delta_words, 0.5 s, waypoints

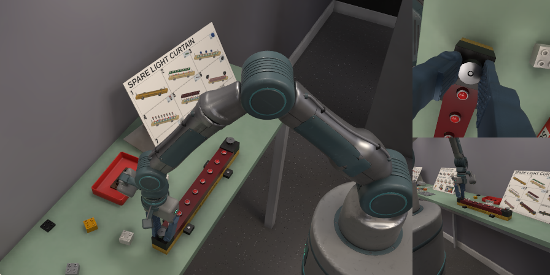R -133 1210 835, 0 100 0, -88 0 47, 24. Base. Camera 1276, 0 71 70, 100 0 0

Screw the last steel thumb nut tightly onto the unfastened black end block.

R right 4 away 3 cw 28 close 24 B500500500
